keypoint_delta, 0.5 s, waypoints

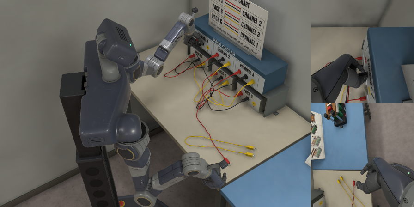R 192 1235 895, 45 43 78, 24 78 -57, 13, tips 15 27 124, 15 67 125, 6 43 74, -10 41 66, -22 39 60. L 177 1235 1790, 69 73 2, 58 -53 -61, 1, tips 13 -35 124, 16 -58 125, 7 -45 62, -10 -43 56, -22 -42 51. Base. Camera 2266, -4 69 72, 100 6 0

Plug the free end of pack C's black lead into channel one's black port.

R501500501500497503502504498t500500500i500500500m500500500r500500500l500500500 L509499503499502503504497498t511477491i505524489m500500500r500500500l500500500 B500500500
